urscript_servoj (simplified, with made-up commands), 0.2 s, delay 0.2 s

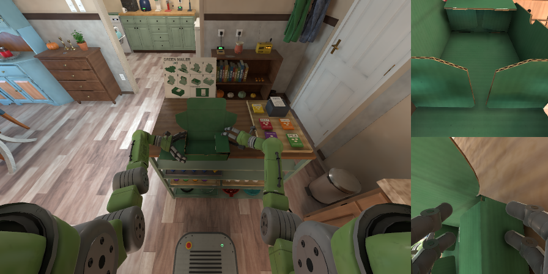R joints 14 -27 82 39 81 -76 107, 619 -126 984, 63 65 -43, 0 -55 -83, 56, tips 18 -36 147, 18 36 146, -18 37 147, -18 -36 146. L joints 16 23 32 24 114 -128 30, 577 106 932, 0 -95 -31, -100 0 0, 126, tips 18 90 136, 18 -90 136, -18 -90 137, -18 90 136. Torso joints 739. Base. Head 0 50. Camera 111 1 1581, 64 0 -77, 0 -100 0
right: servoj([0.2369, -0.4707, 1.4283, 0.6848, 1.4108, -1.3292, 1.8666])
right: rq_move(142)
right: set_thumb([0.018, -0.036, 0.147])
right: set_index([0.018, 0.036, 0.146])
right: set_middle([-0.018, 0.037, 0.147])
right: set_ring([-0.018, -0.036, 0.146])
left: servoj([0.2871, 0.3981, 0.5653, 0.4222, 1.9967, -2.2325, 0.5240])
left: rq_move(0)
left: set_thumb([0.018, 0.090, 0.136])
left: set_index([0.018, -0.090, 0.136])
left: set_middle([-0.018, -0.090, 0.137])
left: set_ring([-0.018, 0.090, 0.136])
set_torso([0.739])
set_base([0.000, 0.000, 0.0000])
set_head([0.0014, 0.8742])

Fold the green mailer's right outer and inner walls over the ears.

right: servoj([0.1579, -0.5062, 1.5009, 0.7295, 1.1871, -1.3147, 1.9353])
right: rq_move(143)
right: set_index([0.018, 0.036, 0.147])
right: set_middle([-0.018, 0.032, 0.146])
right: set_ring([-0.018, -0.037, 0.146])
left: servoj([0.2864, 0.3890, 0.5769, 0.4276, 1.9979, -2.2323, 0.5319])
left: set_thumb([0.018, 0.084, 0.139])
left: set_index([0.018, -0.078, 0.142])
left: set_middle([-0.018, -0.079, 0.142])
left: set_ring([-0.018, 0.080, 0.142])
set_torso([0.737])
set_head([0.0027, 0.8742])
